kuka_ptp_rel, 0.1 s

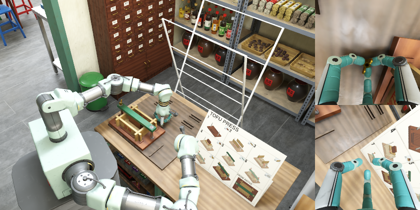R joints 83 49 -76 111 -129 80 -93, 572 -166 164, 45 34 -83, 67 -74 5, 29, tips 0 -22 146, 19 11 147, -19 11 147. L joints 85 21 -99 57 -111 96 -119, 613 168 15, -8 -6 -99, -58 -81 10, 13, tips 0 14 131, 14 -7 132, -12 -6 132. Torso joints 350. Base. Camera 17 -775 1243, 37 62 -69, 86 -51 1

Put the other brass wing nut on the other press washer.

R: GRIP(28.5)
L: PTP_REL {A1 0.58, A2 0.16, A3 -0.06, A4 0.37, A5 0.11, A6 0.50, A7 -0.02}
L: GRIP(0.0)
